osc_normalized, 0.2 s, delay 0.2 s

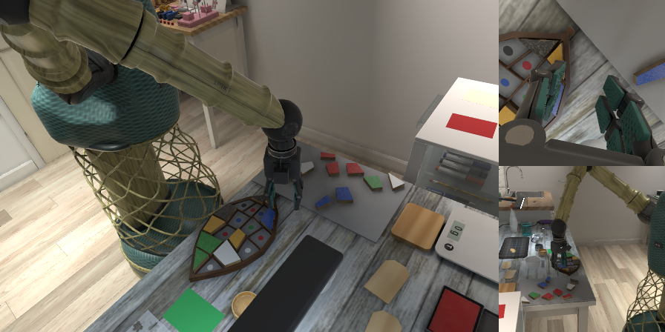R 686 -273 62, 0 0 -100, 98 19 0, 52. Camera 867 -812 668, -34 68 -65, 93 36 -10

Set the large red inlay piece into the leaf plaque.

[0.194, 0.264, -0.001, -0.004, -0.006, 0.022, 0.08]
